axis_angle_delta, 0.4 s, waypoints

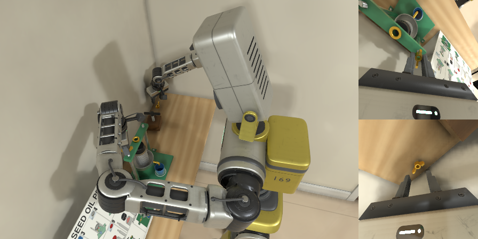R 523 -474 64, 22 -17 -96, 61 79 0, 41. L 467 7 263, -1 -1 -100, -47 88 0, 18. Base. Camera 79 511 1049, 21 -64 -74, -97 -24 -7

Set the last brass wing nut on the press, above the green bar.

right position: 0.2 0.0 -2.9; rotation: 0.00 -0.01 -1.00 5.8
left position: 0.0 0.0 -1.1; gripper: 0.0
base: 0.0 0.0 0.0
